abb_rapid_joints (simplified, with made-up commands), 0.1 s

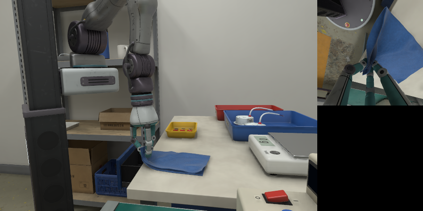R joints 79 60 128 -13 -33, 115 -286 783, 2 -8 -100, 69 -72 7, 0, tips 0 -9 125, 3 2 127, -4 2 124. Torso joints 666. Camera -153 -757 987, 54 83 -14, 83 -55 -3
MoveAbsJ [79.1,59.7,128.3,-12.8,-33.0], v10, fine, tool0;
g_MoveTo 0.0;
Set_thumb [0.0,-8.8,124.9];
Set_index [2.8,1.6,127.3];
Set_middle [-4.1,2.4,124.5];
Set_torso [665.6];

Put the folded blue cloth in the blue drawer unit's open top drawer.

MoveAbsJ [77.8,52.5,127.5,-3.4,-31.7], v400, fine, tool0;
g_MoveTo 57.7;
Set_thumb [0.0,27.1,96.4];
Set_index [-38.6,-22.0,78.5];
Set_middle [30.2,-17.5,81.8];
